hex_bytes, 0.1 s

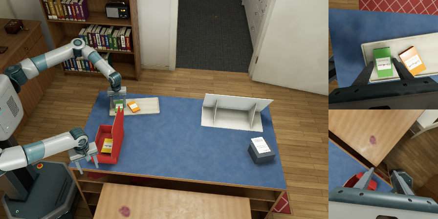R -382 1216 759, 0 100 0, -90 0 -43, 70. L -322 1406 1402, 0 100 0, 100 0 9, 73. Base. Camera 1429, 0 72 70, 100 -1 0

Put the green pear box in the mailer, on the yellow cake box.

80080080080080080074A7FB8018077F1813802777800800800
